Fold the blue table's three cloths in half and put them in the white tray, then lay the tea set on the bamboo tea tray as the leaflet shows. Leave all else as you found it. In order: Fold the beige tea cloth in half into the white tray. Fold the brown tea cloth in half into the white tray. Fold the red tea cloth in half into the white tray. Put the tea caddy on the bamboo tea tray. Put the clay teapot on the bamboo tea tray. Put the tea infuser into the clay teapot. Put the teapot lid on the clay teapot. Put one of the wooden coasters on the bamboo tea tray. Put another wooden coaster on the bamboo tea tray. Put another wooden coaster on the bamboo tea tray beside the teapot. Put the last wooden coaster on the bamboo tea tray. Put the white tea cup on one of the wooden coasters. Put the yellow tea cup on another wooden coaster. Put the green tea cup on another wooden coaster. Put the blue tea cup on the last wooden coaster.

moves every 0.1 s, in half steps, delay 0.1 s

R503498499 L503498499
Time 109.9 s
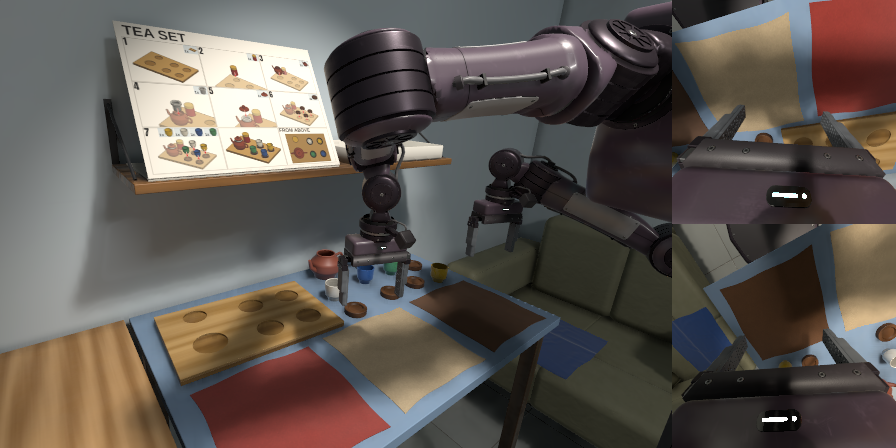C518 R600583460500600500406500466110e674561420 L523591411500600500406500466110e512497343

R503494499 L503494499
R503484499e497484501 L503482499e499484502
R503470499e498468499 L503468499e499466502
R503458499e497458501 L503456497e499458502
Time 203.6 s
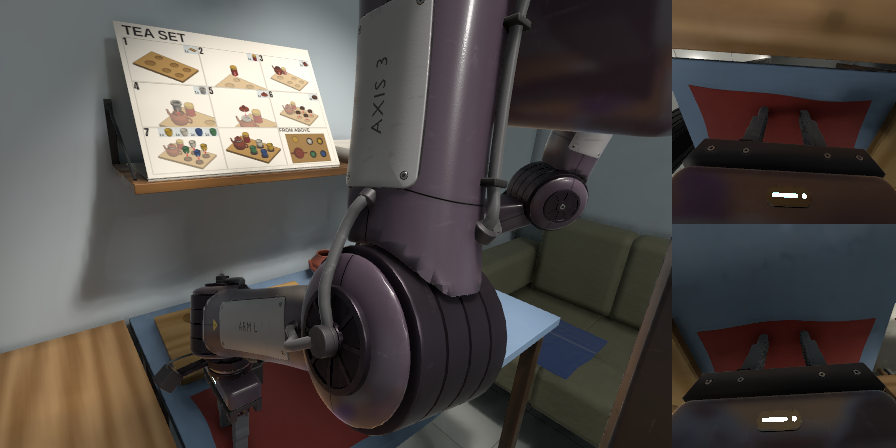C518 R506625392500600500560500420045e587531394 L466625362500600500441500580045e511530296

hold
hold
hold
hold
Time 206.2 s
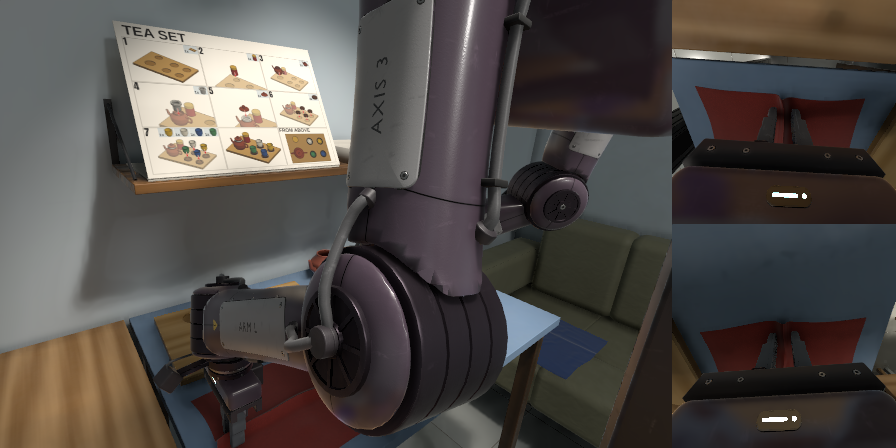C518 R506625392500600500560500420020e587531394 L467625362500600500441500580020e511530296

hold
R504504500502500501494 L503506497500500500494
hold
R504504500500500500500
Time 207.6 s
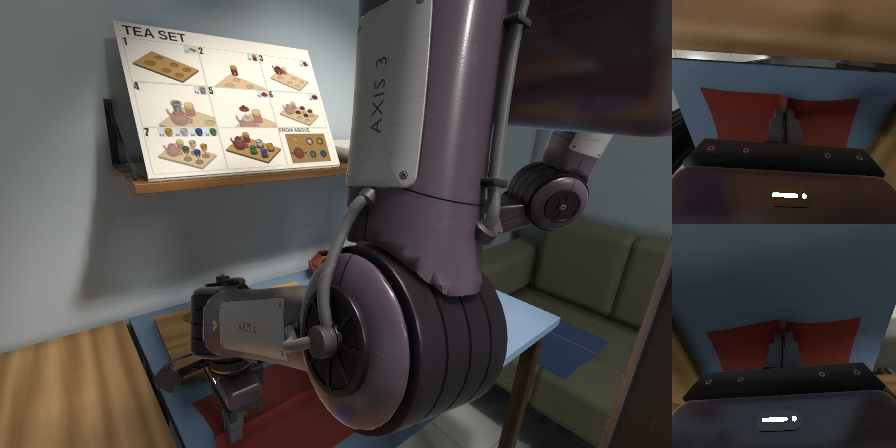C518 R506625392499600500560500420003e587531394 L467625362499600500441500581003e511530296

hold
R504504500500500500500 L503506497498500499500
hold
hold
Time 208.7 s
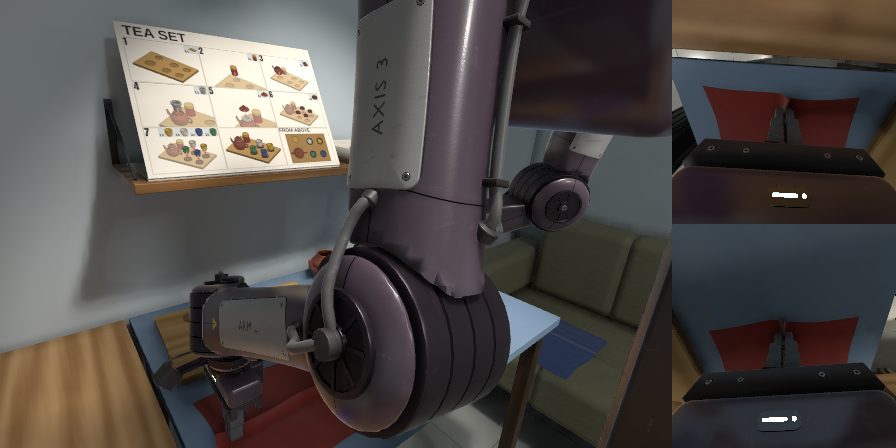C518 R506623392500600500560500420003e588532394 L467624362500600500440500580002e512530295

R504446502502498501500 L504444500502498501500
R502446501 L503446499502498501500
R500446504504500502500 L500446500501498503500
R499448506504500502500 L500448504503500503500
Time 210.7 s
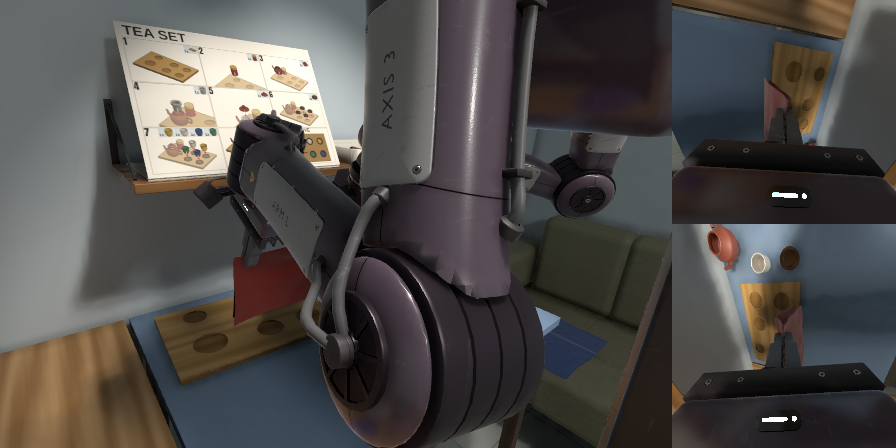C518 R507563423474590534555543428002e609529409 L468563393474591533445458572002e511529292

R509486519 L510486518
hold
hold
hold
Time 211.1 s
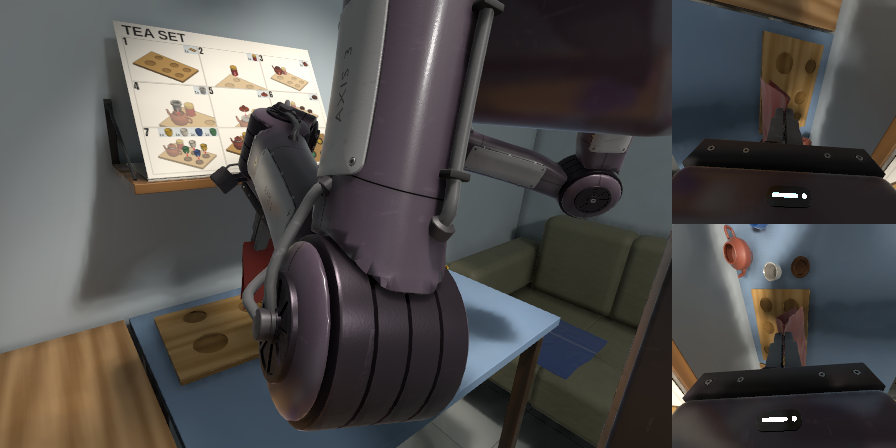C518 R509559429472589535555545429002e611529408 L470560398472589536445455571002e505529293

hold
hold
hold
hold
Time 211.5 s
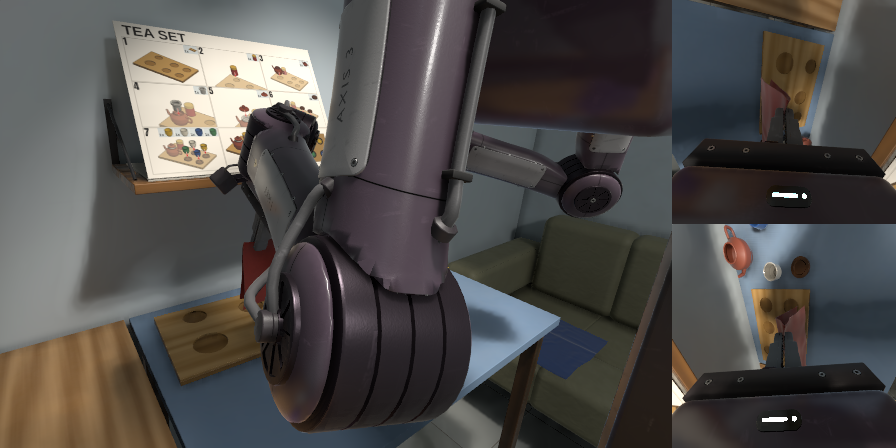C518 R509559428472589535555545429002e611529409 L470560398472589536445455571002e505529293

hold
hold
hold
hold
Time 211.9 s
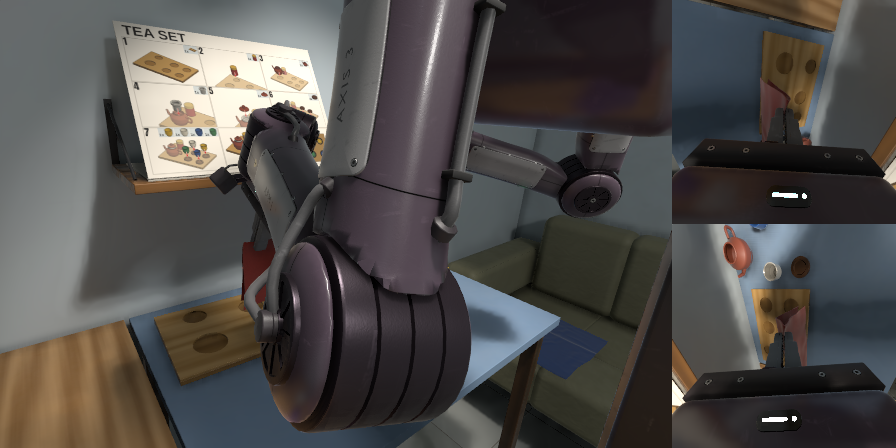C518 R509559428472589535555545429002e611529409 L470560398472589536445455571002e505529293

hold
B500498500
B500491500
B500481500
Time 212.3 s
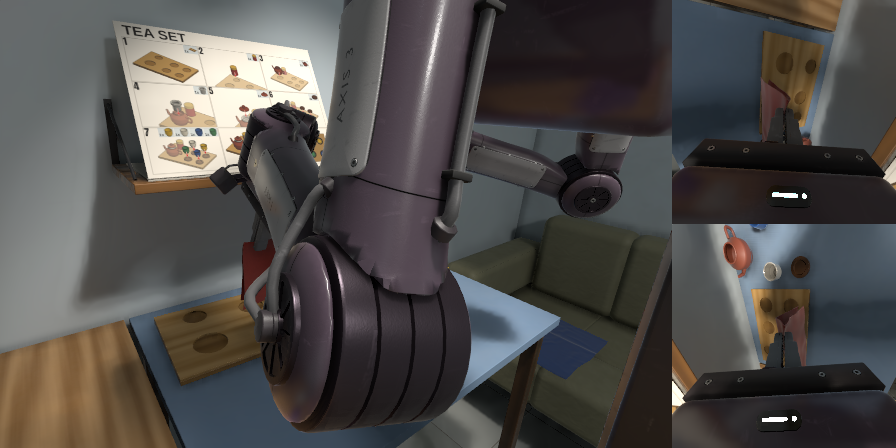C518 R509559429472589535555545429002e612529409 L470560398472589536445455571002e505529293

B499469501
B499459501
B499451501
B499445500
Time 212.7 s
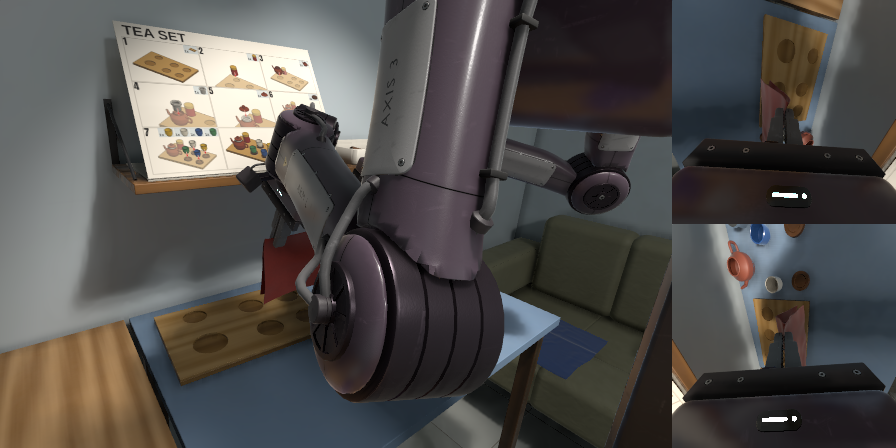C518 R519559436473589536555545429002e622529416 L480560405473589536445455570002e515529301

B499443501
B499442501
B499443501
B499447501
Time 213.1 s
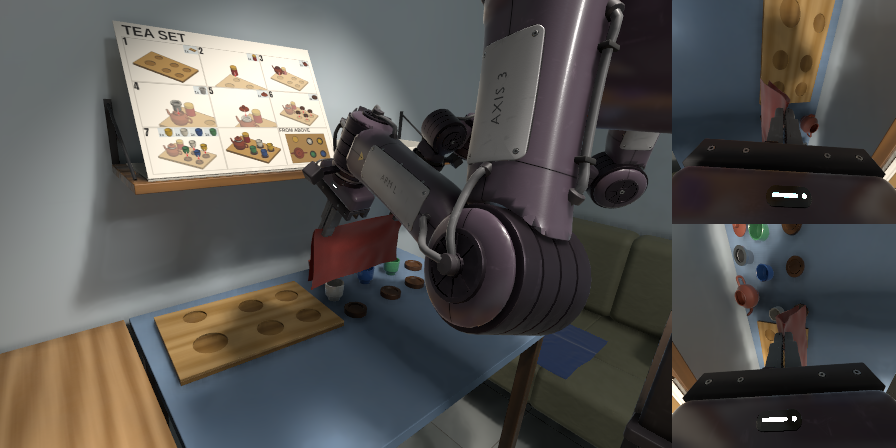C518 R540559451472589535555545429002e642529432 L501560420472589536445455570002e536529316

B500454501
B500462500
B500471500
B499482500
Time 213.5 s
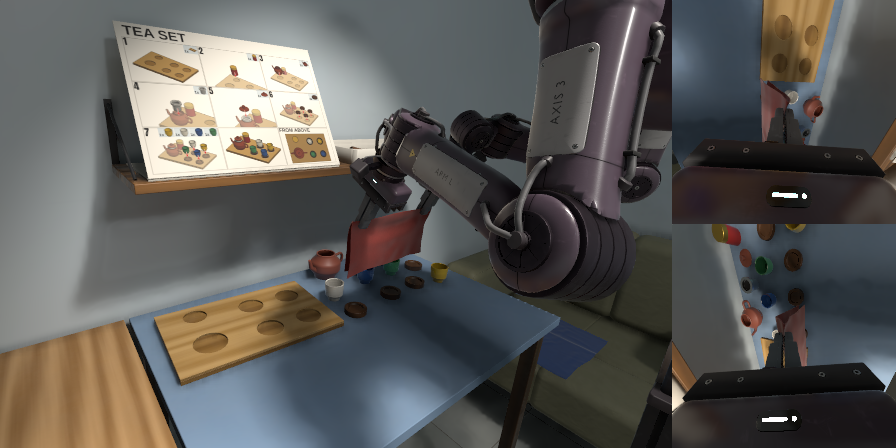C518 R557559464472589535555545429002e658529444 L518559433472589535445455570002e553529328

B500493500
hold
hold
hold
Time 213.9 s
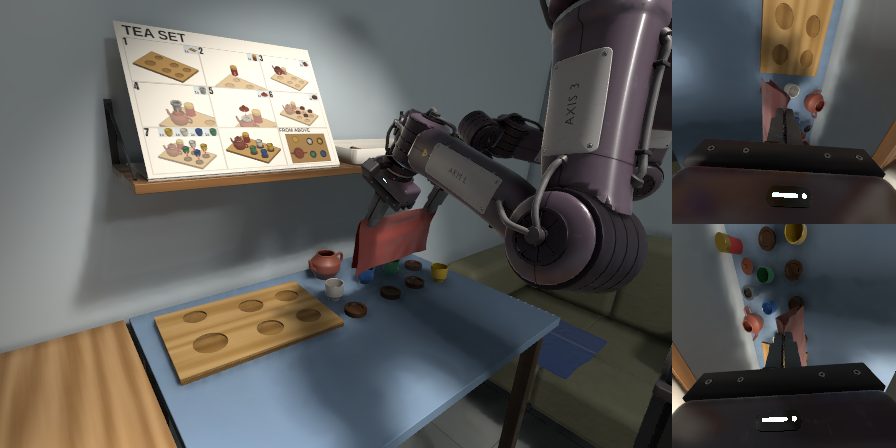C518 R560559466472589535555545430002e662529447 L521560436472589536445455570002e557529331

hold
hold
hold
hold
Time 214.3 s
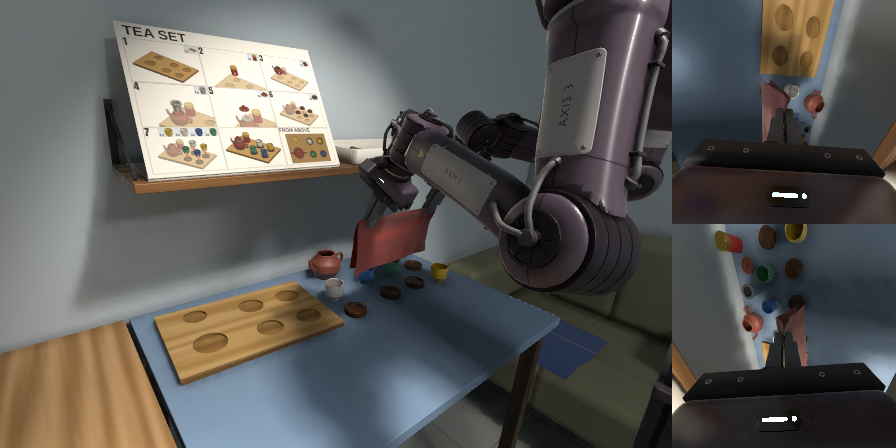C518 R560559466472589535555545430002e662529447 L521560436472589536445455570002e557529331

hold
hold
hold
hold
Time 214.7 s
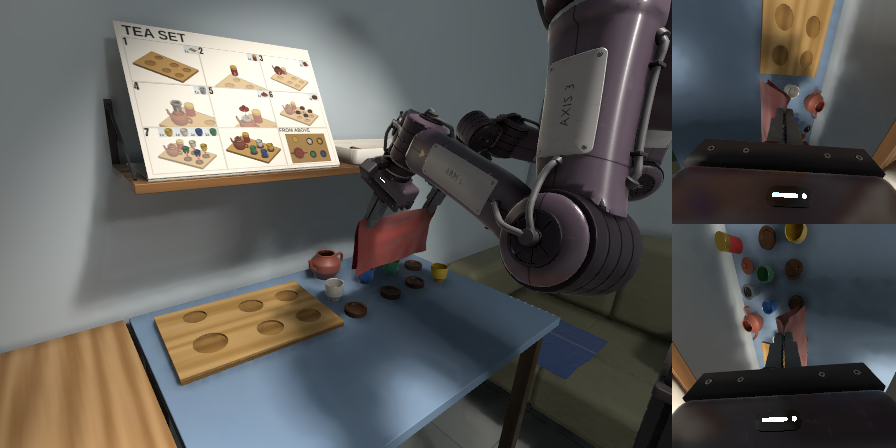C518 R560559466472589535555545430002e662529447 L521560436472589536445455570002e557529331

hold
hold
hold
hold
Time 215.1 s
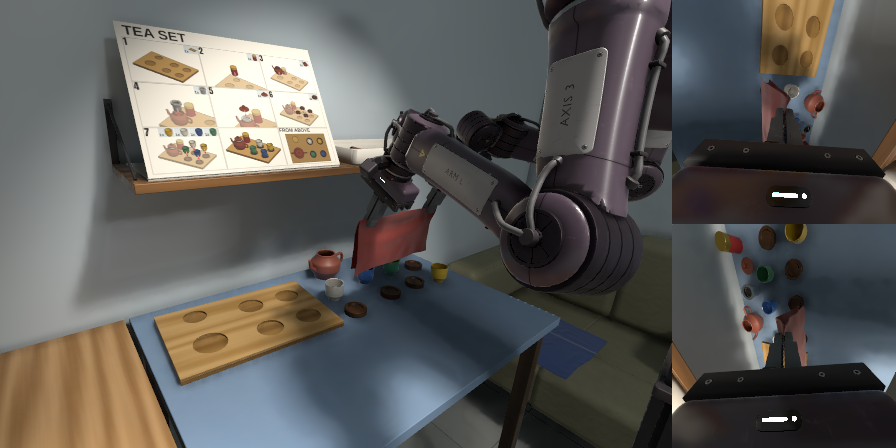C518 R560559466472589535555545430002e662529447 L521560436472589536445455570002e557529331

hold
hold
hold
R507482510503500503500 L507482510503500503500
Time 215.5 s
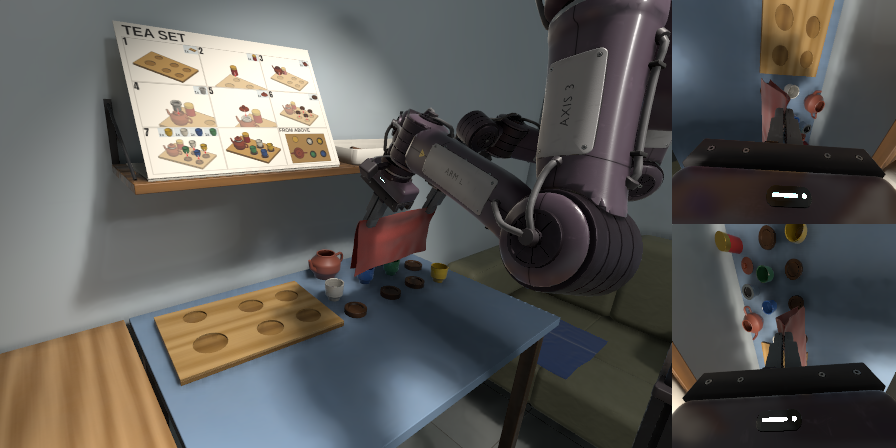C518 R560559466472589535555545430002e662529447 L521560436472589536445455570002e557529331

R511464520508500506500 L511464520508500506500
R516446532512500508500 L516444533511500509500
R518432541515502511500 L519430544515500511500
R518426548517502512500 L518424548515502511500
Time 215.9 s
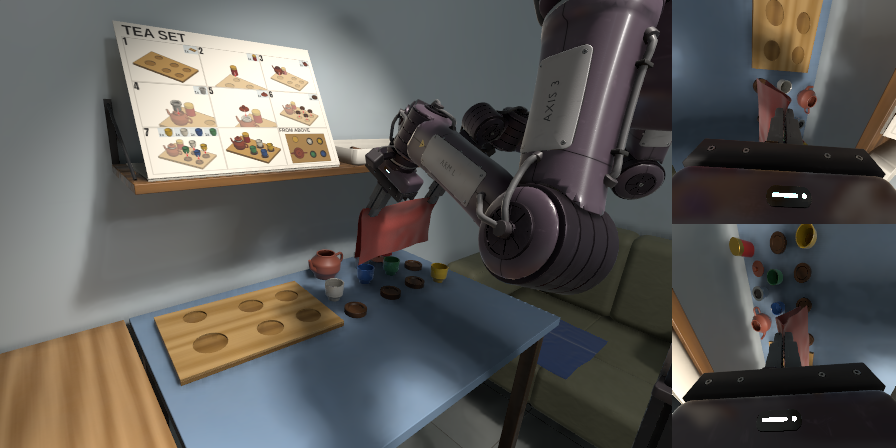C518 R562552471469586540553551432002e665528449 L523552440468586540447449568002e549528332

R518424548515500511500 L517424550515502511500
R516424547513500510500 L517426550513500510500
R514426546513500510500 L515426549512500508500
R515424549512500508500 L515424549512500508500
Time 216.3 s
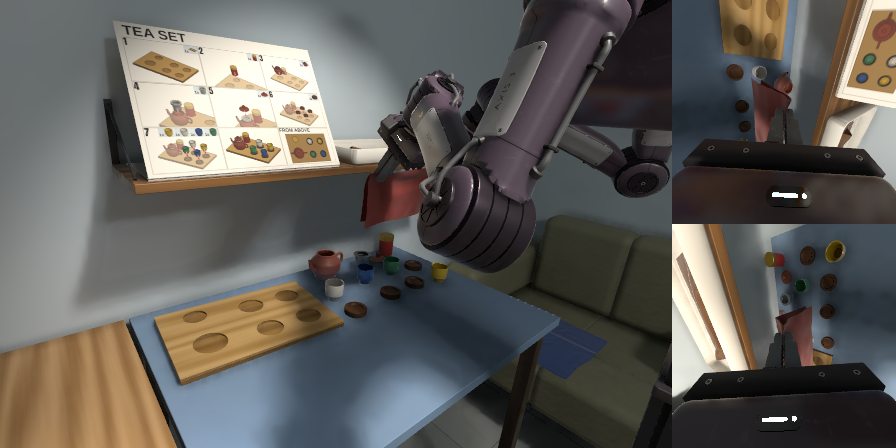C518 R565536482462578549548562438002e668527449 L526536451461578549452438562002e536527342

R515424549510500507500 L513422548510500507500
R514416551510502507500 L514416551510500507500
R514412551510502507500 L516414551510500507500
R515410553510500507500 L514412552509500509500
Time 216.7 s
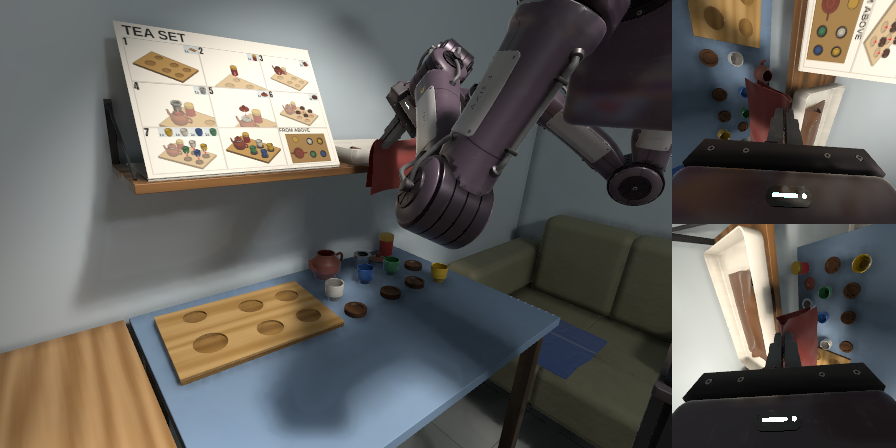C518 R568518493457572555544569443002e660531442 L529518463458572555455431557002e534527359

R514412552510500507500 L514412552508502506500
R509420552508502506500 L509418552506502505500
R505430553506502505500 L505430553506500505500
R498446552505500502500 L496448551
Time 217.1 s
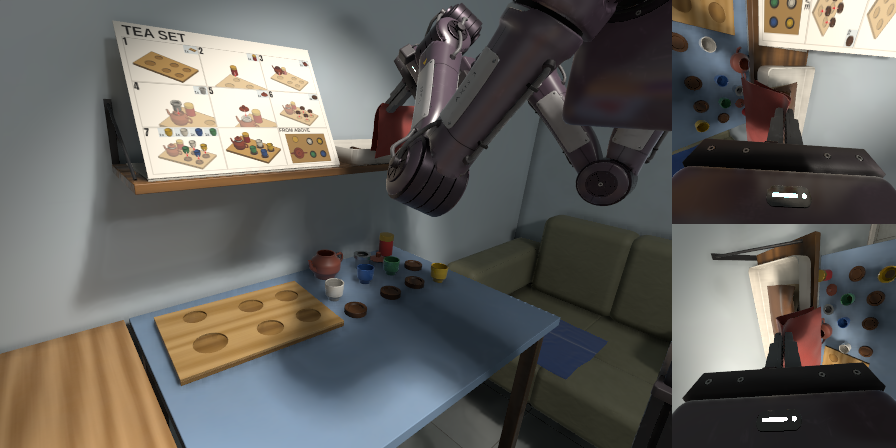C518 R571500505454567559541575447002e641531438 L532499475455567559459426553002e534522380

R488462551504500502500 L488464550504500502500
R476476557 L477478555504500502500
R465486563 L465486563
R455492570 L454492571
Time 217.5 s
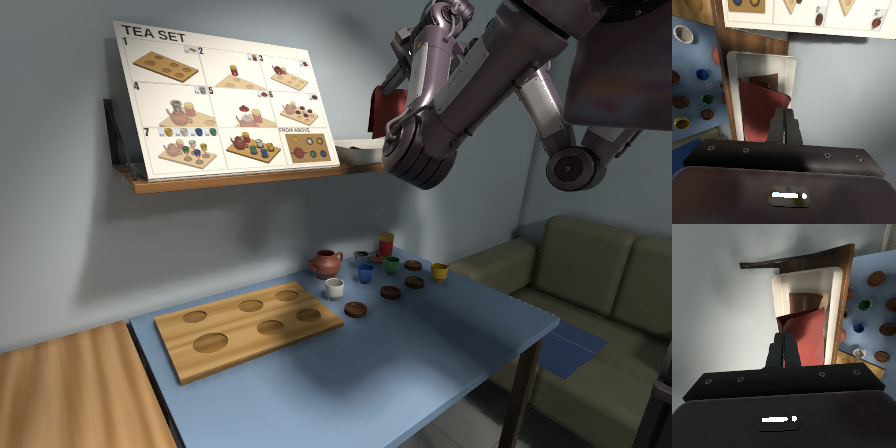C518 R568491518453565560540576449002e630526445 L529491488453565560460424551002e533515392

R450494576 L450494576
R449496573 L448498571
R450500565 L449500564
R450510561 L449508563
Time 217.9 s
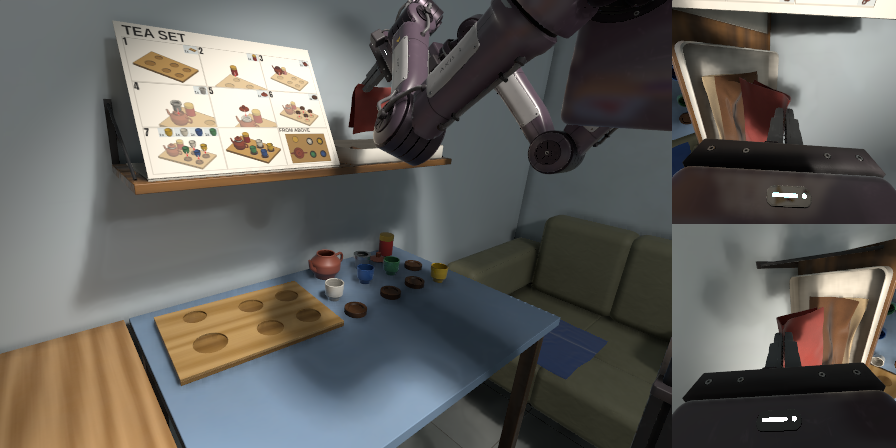C518 R557490535453565560540576449002e626519458 L518490505453565560460424551002e530507400

R452518557 L451518559
R461524548 L459524547
R470528537 L468526536
R478532525 L476532524
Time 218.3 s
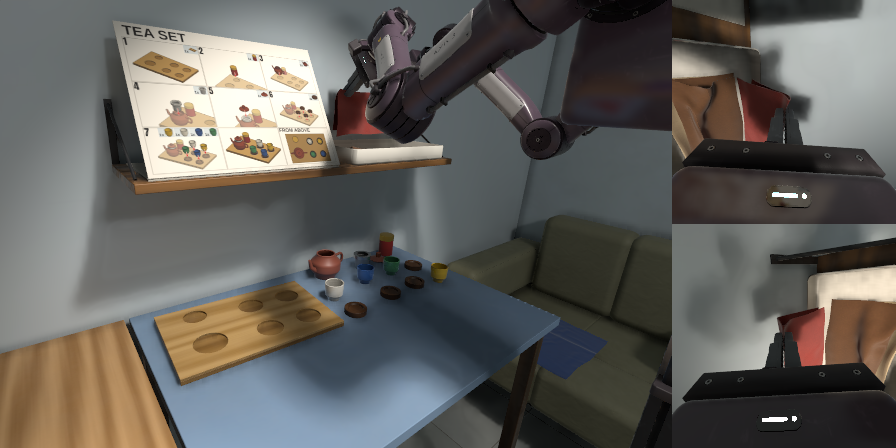C518 R546494549453565560540576449002e626512468 L508494519453565560460424551002e528499405

R486532516 L483534514
R493530506 L490530507
R497522501 L497522501
R499512497 L500512496
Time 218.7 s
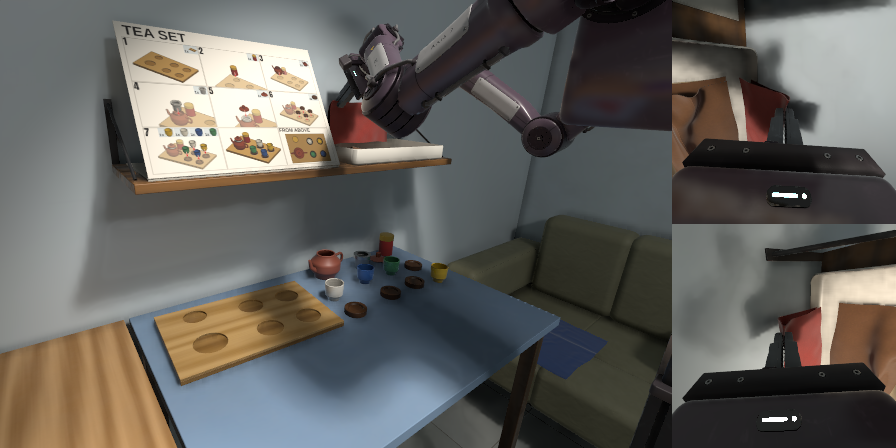C518 R542501554453564560539576449002e628511470 L503501524453564561460423551002e526498405

hold
hold
L501498498
hold
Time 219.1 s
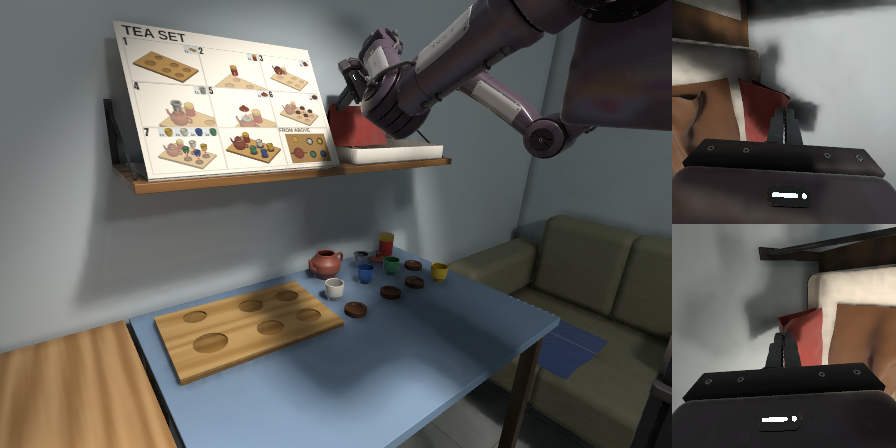C518 R542503554453564560539576449002e629511470 L503503523453564561460423551002e526498405

hold
hold
R501496494 L501498494
hold
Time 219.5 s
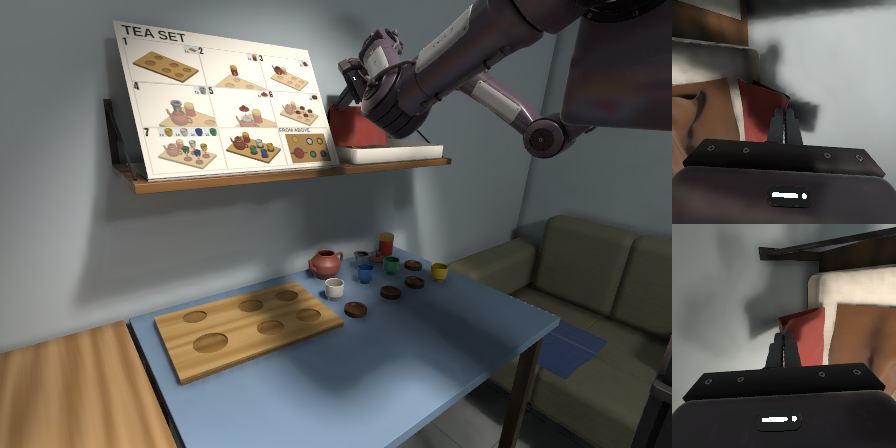C518 R542503554453565560539576449002e629511470 L503503524453564561460423551002e526498405

L501498494
R500498496
hold
hold
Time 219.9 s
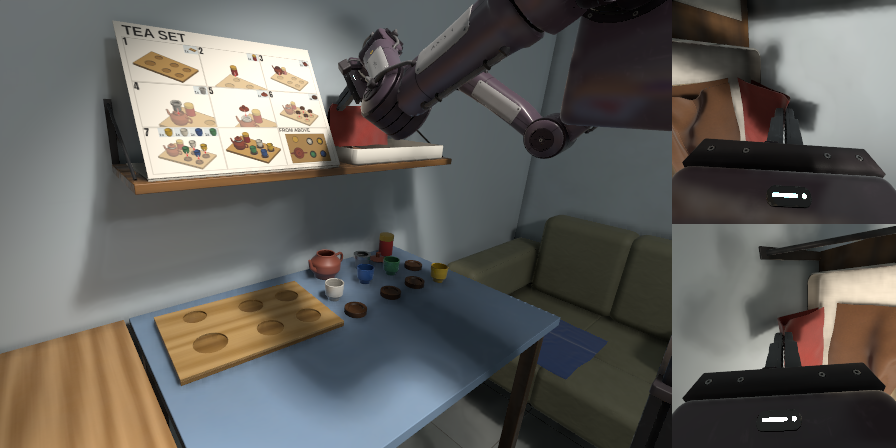C518 R542503553453564560539576449002e629511470 L503503523453564561460423551002e526498405

hold
hold
hold
R502504496 L502504496
R502512496 L502510496
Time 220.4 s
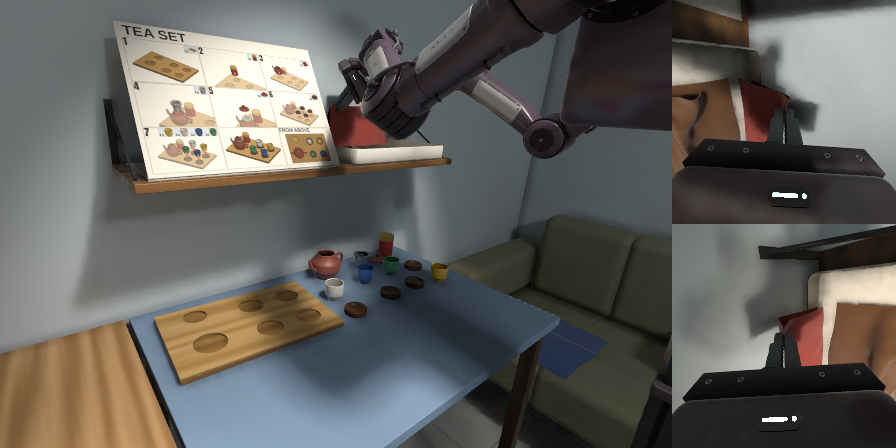C518 R542503553453565560539576449002e629511470 L503503523453564561460423551002e526498405

R504518495502500501500 L502516495
R508520493 L504520491
R510520487 L508520486
R511518481 L513518482
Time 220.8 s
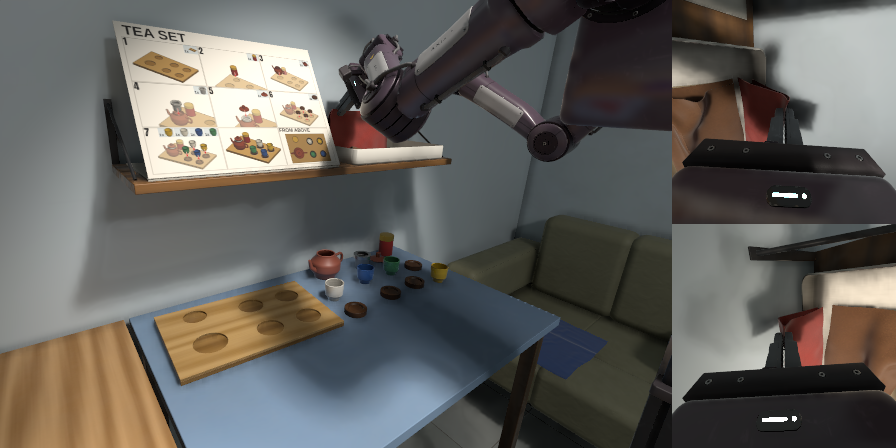C518 R543507553453564561539577449002e631513469 L504507523453564561460423551002e526500403

R513516477 L514516478
R514516478 L513516477
R515516481 L514516478498500499500
R515516481 L515516481
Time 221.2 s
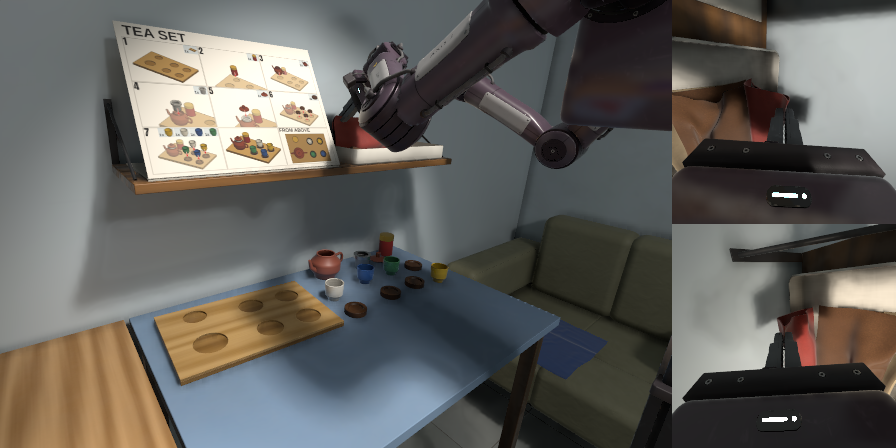C518 R546511549453564561539577450002e635517467 L507511519453564561460423550002e525503400

R515516481 L513516482
R514516480 L514518480
R513516482 L514516480
R513516482 L514516480
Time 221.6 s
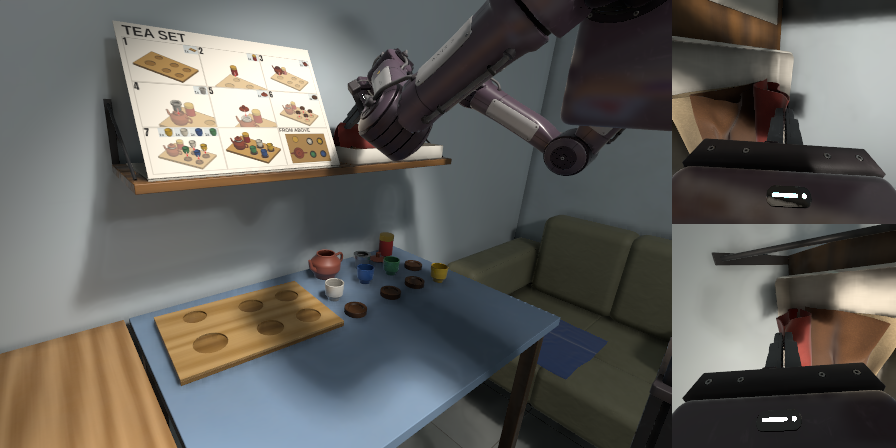C518 R549515545453564561539577450002e639520464 L510515515453565560460424551002e525506396

R514516480 L512516479
R514516480 L512516479
R514516480 L515516481
R514518480 L513516482
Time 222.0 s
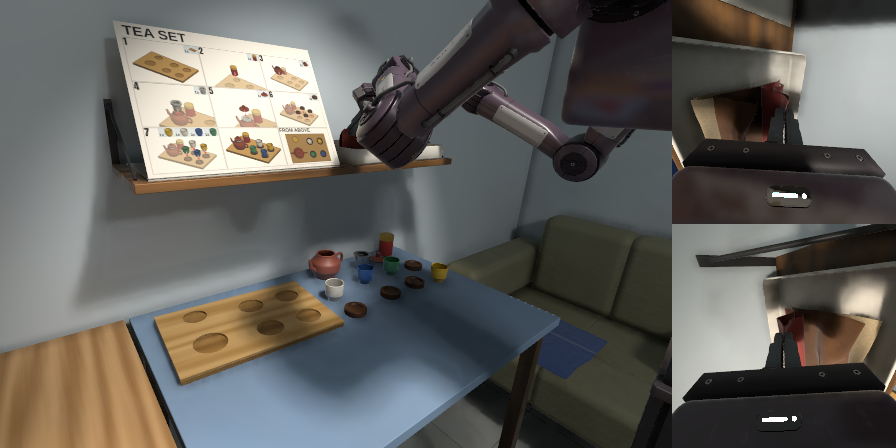C518 R552519542453564561539577450002e644523461 L513519511453565560460424551002e524509392

R513516482 L513516482
R514516480 L515518481
R514514480 L514516480
R514514480 L514514480
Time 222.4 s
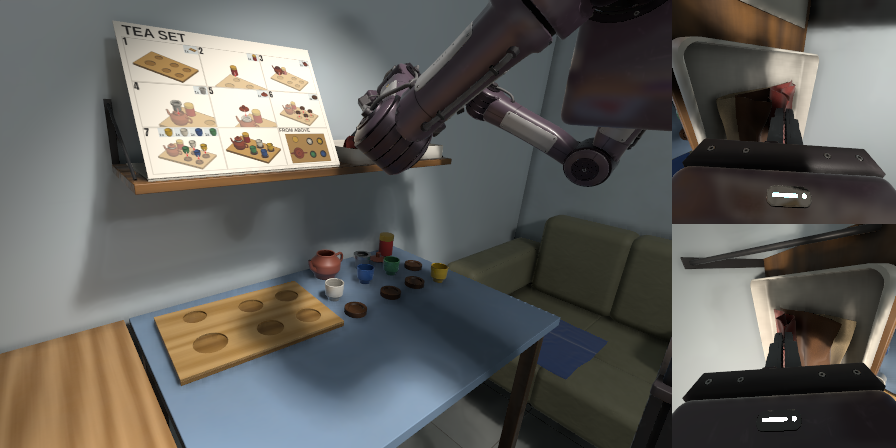C518 R555523538453564561539577450002e649525458 L516523508453565560460424551002e523510389

R515512481e513508486 L514512478
R515512481 L514512480
R513510482 L512510483
R508506486 L508506486
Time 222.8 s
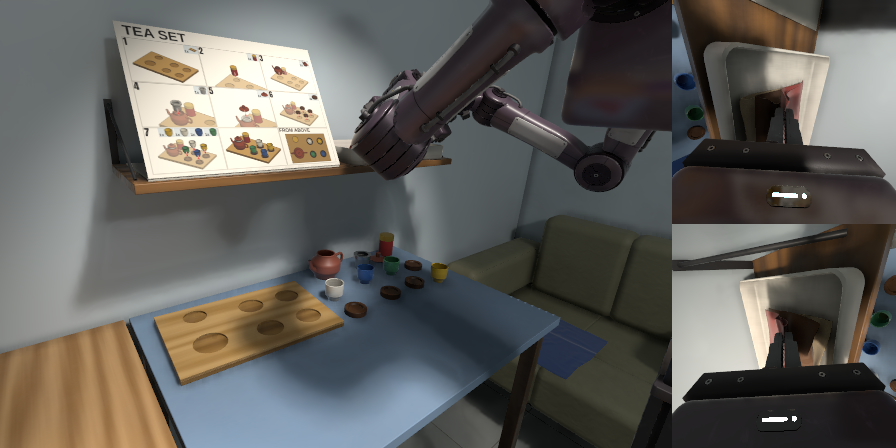C518 R558526534453564561539577450002e653527455 L519526503453565560460424551002e522512385

R503502493
R502500496
hold
hold
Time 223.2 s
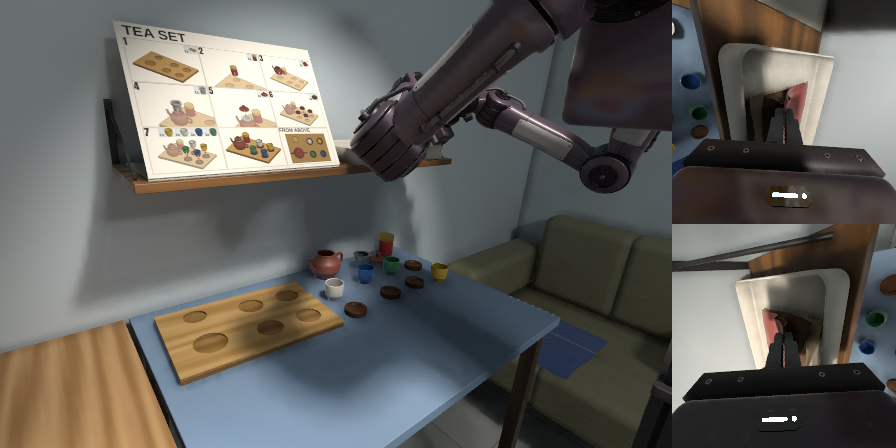C518 R559527532453564561539577450002e655527454 L520527502453565560460424551002e521512384

hold
R503496493 L503498493501500503500
R507496490500500500510 L507496490501500503510
R506498492500500500504 L507496490502500501504
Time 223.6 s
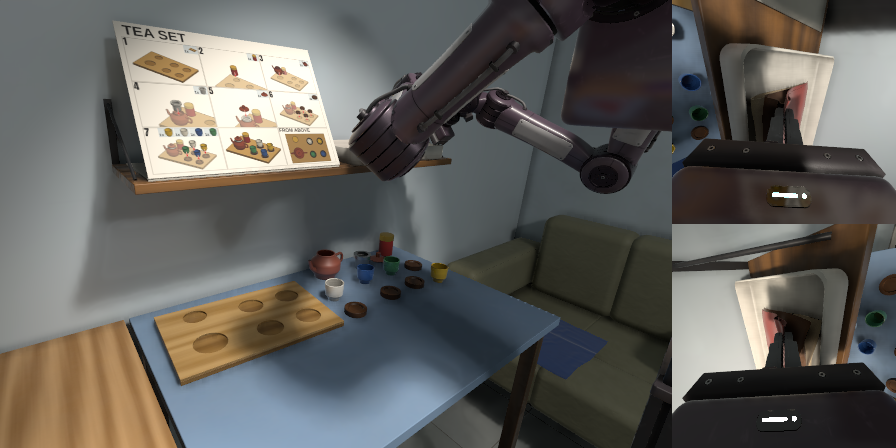C518 R559527532453564561539577449002e656527454 L520527502453564560461423551002e521512384

R502498495500500500506 L505496494502500501507
R502496496
hold
hold
